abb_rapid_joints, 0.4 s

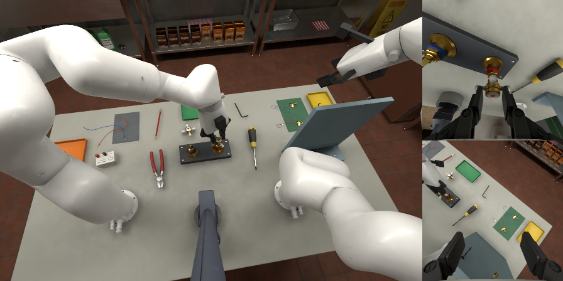R joints -23 -50 -11 141 24 79 -79, 336 -395 366, 40 38 -83, 71 -70 2, 89. L joints 32 6 22 130 21 49 69, 278 -57 125, -26 -15 -95, 49 -87 0, 33. Camera -96 -5 789, 47 -3 -88, -7 -100 0
T_ROB_R: MoveAbsJ [-22.6,-49.9,-11.1,141.2,24.4,79.1,-79.3], vmax, fine, tool0;
T_ROB_R: g_MoveTo 89.0;
T_ROB_L: MoveAbsJ [31.8,5.5,22.1,129.9,20.7,48.8,69.3], vmax, fine, tool0;
T_ROB_L: g_MoveTo 32.9;

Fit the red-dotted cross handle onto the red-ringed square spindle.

T_ROB_L: MoveAbsJ [31.2,2.2,21.8,128.2,20.8,53.7,69.7], vmax, fine, tool0;
